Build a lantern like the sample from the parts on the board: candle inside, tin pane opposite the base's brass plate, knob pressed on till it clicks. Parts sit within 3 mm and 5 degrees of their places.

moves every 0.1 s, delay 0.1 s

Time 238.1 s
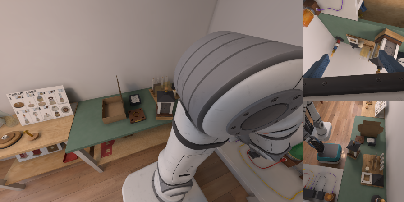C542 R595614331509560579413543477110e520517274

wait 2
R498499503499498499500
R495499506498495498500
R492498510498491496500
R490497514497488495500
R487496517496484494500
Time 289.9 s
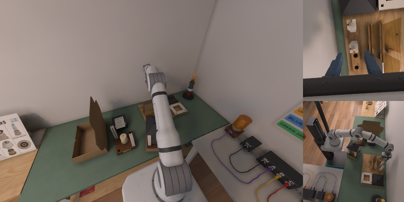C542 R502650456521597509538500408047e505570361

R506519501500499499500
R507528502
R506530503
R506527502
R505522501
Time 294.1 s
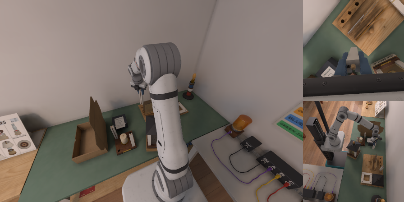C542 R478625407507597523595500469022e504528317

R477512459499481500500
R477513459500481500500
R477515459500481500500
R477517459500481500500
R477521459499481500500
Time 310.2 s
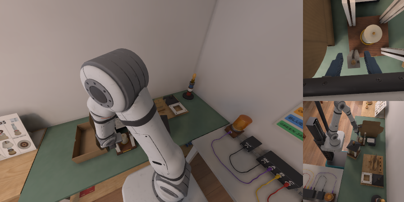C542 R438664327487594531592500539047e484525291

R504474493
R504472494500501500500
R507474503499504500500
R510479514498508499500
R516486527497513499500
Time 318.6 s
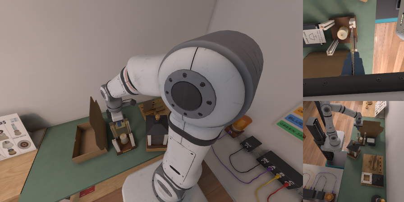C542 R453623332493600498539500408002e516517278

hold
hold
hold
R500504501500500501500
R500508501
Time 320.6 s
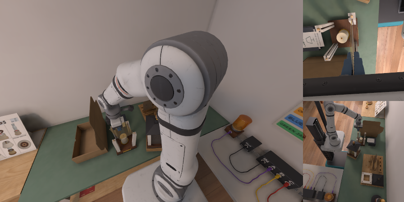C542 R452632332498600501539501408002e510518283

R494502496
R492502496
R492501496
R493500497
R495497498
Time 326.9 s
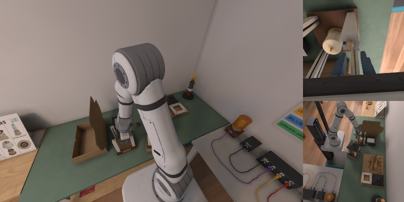C542 R450666331479598492539500408030e492526305

R505479501
R505477502
R505473505
R506472509500500499500
R510476519501500498500
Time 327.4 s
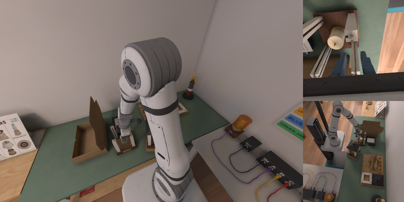C542 R453656333479597492539501408030e500522297

R513482531501500498500
R516489543501500497500
R518494550501500497500
R519498553501500496500
R520500553501500496500
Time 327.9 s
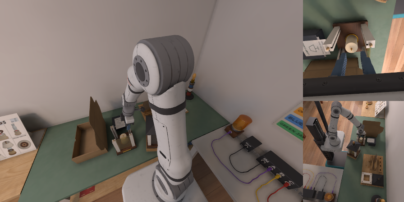C542 R460648349483598493539501408030e504522299

R519502553502500496500
R519503552502500497500
R519504552502500497500
R520504553502500497500
R519505553502500496500
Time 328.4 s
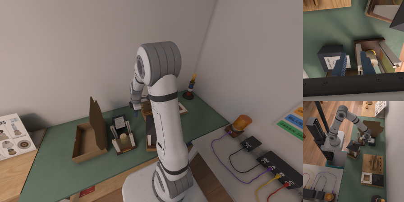C542 R469648373488599495539500408030e503527315

R520505553502500496500
R519505552502500497500
R519505552502500497500
R519506552502500496500
R519507552502500496500
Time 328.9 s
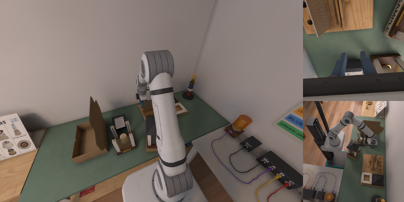C542 R480651403494600498539500408030e503537332

R519507550502500497500
R518507546502500497500
R513508536
R509507525
R504504512501500499500
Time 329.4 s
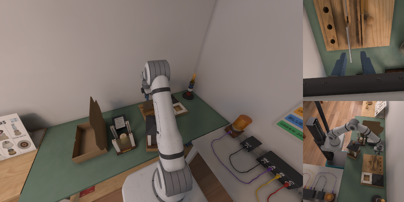C542 R489655427500600500539500408030e505550347

R502501504
hold
hold
R500508499
R499516499
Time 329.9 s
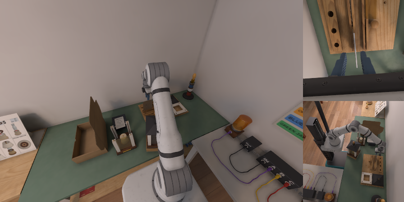C542 R490656430500600500539500408030e505553349

R499525499
R500527500
R500524500
R500518500
R500513500
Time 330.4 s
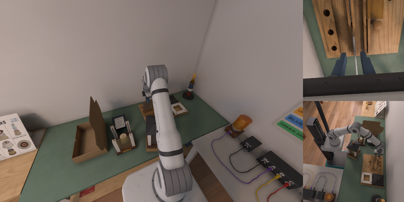C542 R490667430501600500539500408030e504557353

R500511500
R500506500
hold
hold
R500500500500499500470
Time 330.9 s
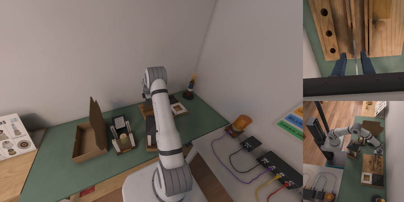C542 R490672430500600500539500408030e504560354

R500500500
hold
hold
hold
hold
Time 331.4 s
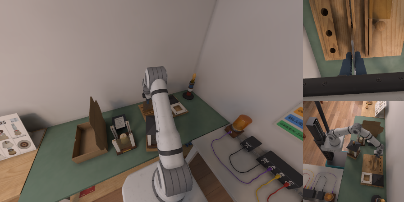C542 R489672430500600500540500408003e504560354

hold
hold
R500493500
R500486500
R500480499
R499478497
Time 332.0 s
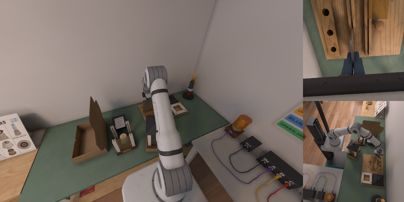C542 R489669430500600500540500408003e504558353

R494475490
R487471480499501501500
R480468469
R476468463499500502500
R474470459
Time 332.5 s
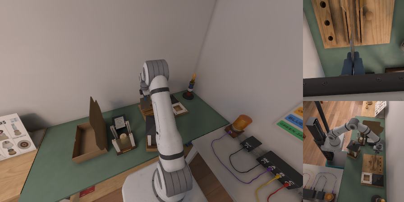C542 R484654421499600500539500408003e503549345

R474471458
R473473457499500501500
R473473457499500502500
R472474457499500502500
R472475456499500502500
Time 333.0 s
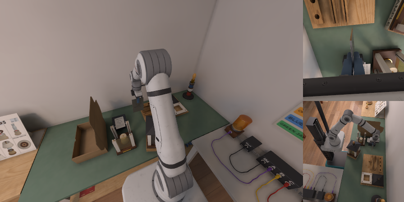C542 R471642401497600500539501408003e501534327

R472476456
R472476456499500502500
R472476456
R472477456498500502500
R472478456
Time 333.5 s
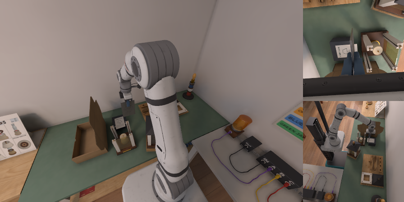C542 R457629379494600499539501408003e501525309

R472481458499500502500
R476487463
R481494471499501501500
R489504483
R495511493499500501500
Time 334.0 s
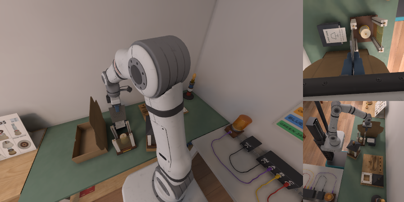C542 R444622359492600497538501408003e502521296

R499510499
hold
hold
hold
R500504500
R500508500
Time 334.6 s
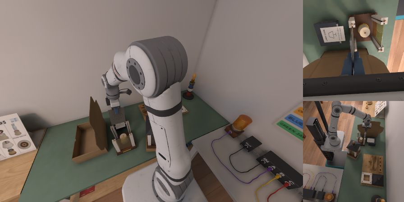C542 R443625358492600497539500408003e501522297

R500509500500500499500
R500507500
R500506500
R501504500
R502503501
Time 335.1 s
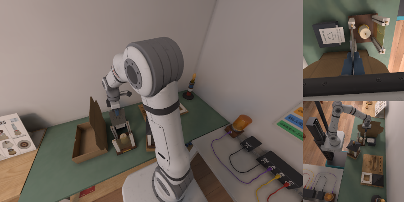C542 R443629358492600497539500408003e500522298

R502502501501500500500
R501504500501500499500
R499506499501500498500
R496509498501500496500
R494510498502500495500
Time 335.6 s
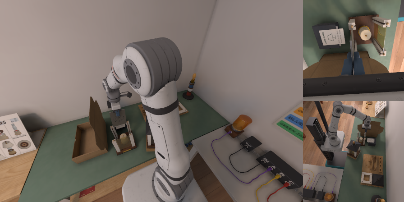C542 R444630358493600498539501408003e499523299

R495506498
R498502499501500499500
hold
hold
R500510500
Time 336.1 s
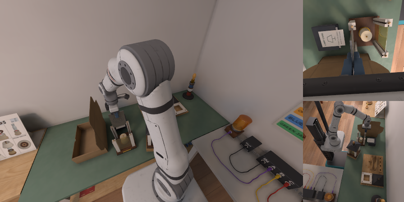C542 R442634357498600500539501408003e496524300

R500520500500500499500
R500531500
R499536500
R499539500
R499540500501500499500
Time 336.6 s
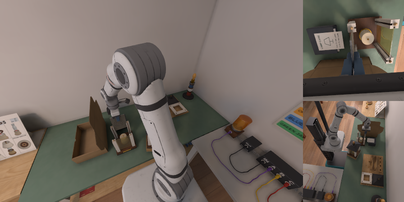C542 R442643357499600500539500408003e491527305

R499538500
R499536499
R500527499
R500518500
R500510500
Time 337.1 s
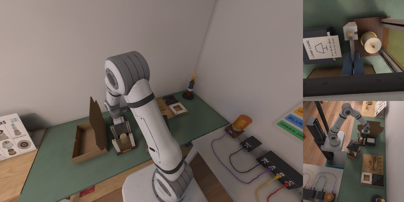C542 R441662357500600501539500408003e482533313

R500507500
hold
hold
R500500500
hold
R500500500500500500528
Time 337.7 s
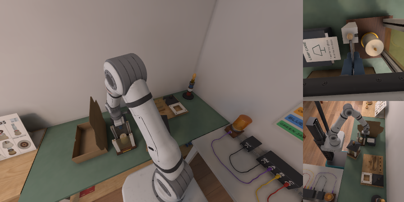C542 R441667357500600501539501408003e481535315

hold
hold
hold
hold
hold
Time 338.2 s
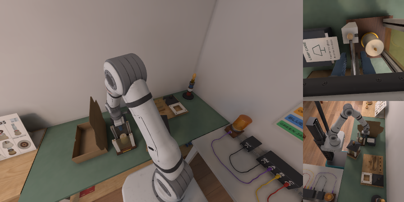C542 R441667357500600501539501408030e481535315

R500499500
R500492500
R500484500
R500477500
R501475500
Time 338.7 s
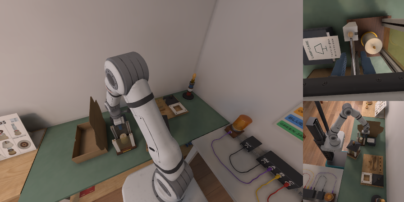C542 R441663357500600501539501408031e482533313

R502473502
R506473505500500499500
R516477514
R526483524501500498500
R536490532501500498500
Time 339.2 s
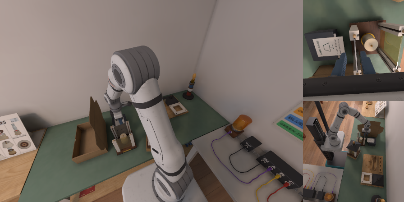C542 R445650361501600501539501408031e489528308

R540494537501500497500
R542499538501500497500
R542501539501500497500
R542503539501500497500
R543504539501500497500
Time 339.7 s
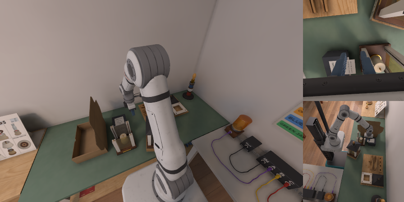C542 R466648380505600502539500408031e497529315

R543505538502500497500
R542506538502500497500
R542506538
R542506539501500497500
R542506539501500497500
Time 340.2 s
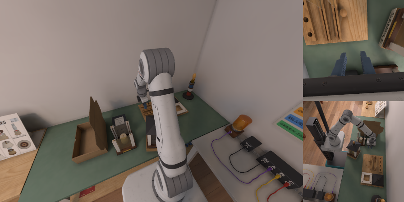C542 R488651399509600504539500408031e503533326

R542506538502500497500
R542506538502500497500
R542506538
R540506537501499497500
R538506535501500497500
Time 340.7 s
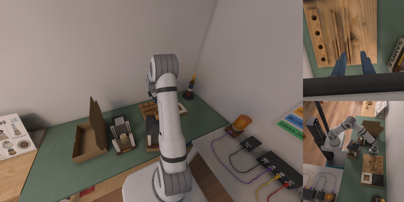C542 R507654417513599506539500408031e510541339

R530504528
R521502519501500499500
R510501510
R504500503501500499500
hold
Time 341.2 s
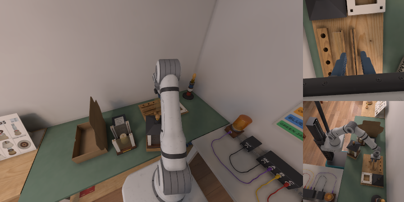C542 R520656429516599506539500408031e516548346

hold
hold
hold
R501508501
R502517501500499500500
R503525502
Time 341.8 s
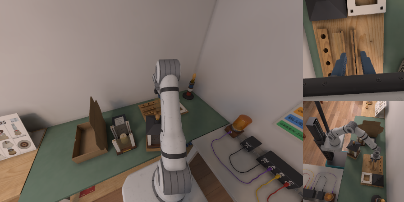C542 R521658430516598507539500408031e516549347

R504526502
R504523501
R503518501
R502513501
R502510501
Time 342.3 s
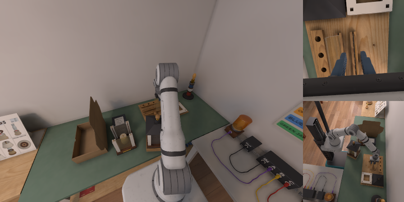C542 R522669430516598507540500408031e516554352

R501506500
hold
hold
R500499500500500500470
hold
hold
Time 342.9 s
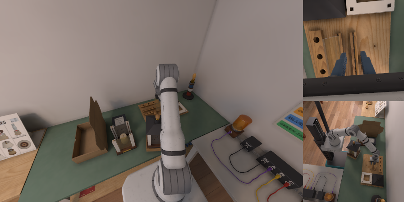C542 R523671430516598507540500408031e516556353

hold
hold
hold
hold
hold
R500493500
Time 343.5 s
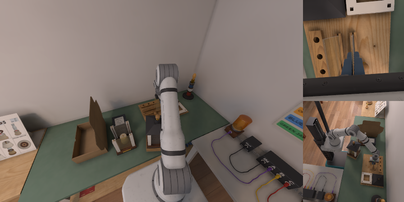C542 R523671430516598507540500408002e516556353

R500486500
R500481500
R499479498
R494474494500497500500
R487467487500494500500
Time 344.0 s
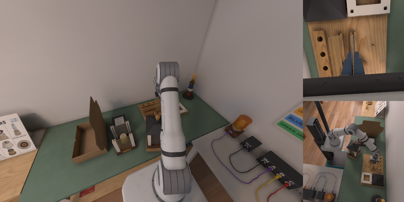C542 R522663430516598507540500408002e516552350

R478464479500489501500
R472465472499486501500
R467469467499484501500
R465472465499483501500
R464474464499482501500
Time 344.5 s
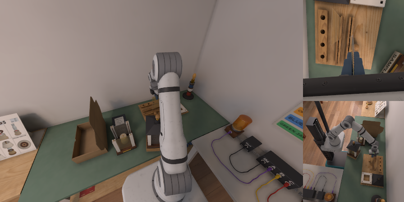C542 R509647418513599510559500419002e513539336

R464475464499481501500
R462477464499481501500
R462478463498481501500
R462479462498482500500
R462480462498482501500
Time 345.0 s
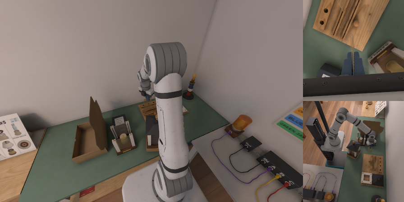C542 R491635399509599512582500443002e508528318

R461481462499481501500
R462481462499480501500
R462482462498480500500
R461483462498481500500
R460483462498481501500
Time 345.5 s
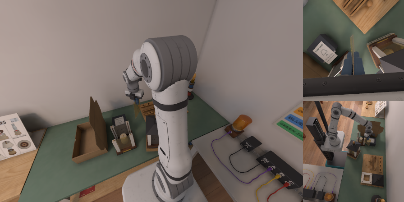C542 R471625380504599513597499474002e507522301

R461484461498481501500
R461485461498481501500
R461487462498480500500
R460489462499480500500
R461491462499481500500
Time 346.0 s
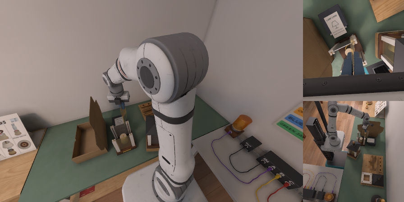C542 R451618360500599511600499508002e507519290

R462495463498482500500
R464501466498482500500
R471510473499486500500
R480517481499490501500
R490520490
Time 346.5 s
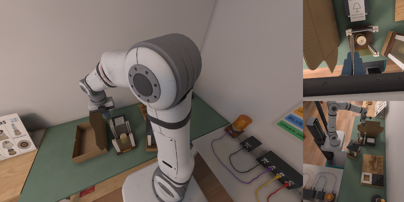C542 R435617344498600509594499534002e504519287

R496519497
R499512499500500500500
hold
hold
hold
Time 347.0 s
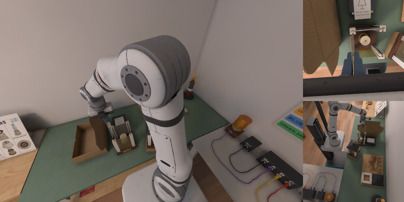C542 R433625342497600509592500539002e500520289

R500504501
R500508501
R500509501
R500507500
R500506500
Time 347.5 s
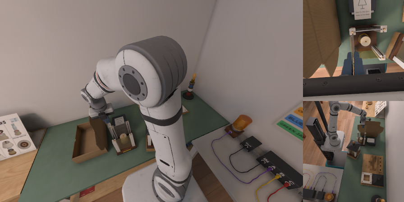C542 R432627342497600509592500539002e499521289

R500504500
R499503501500499500500
R499502502
R500504501501500500500
R501505499502500501500
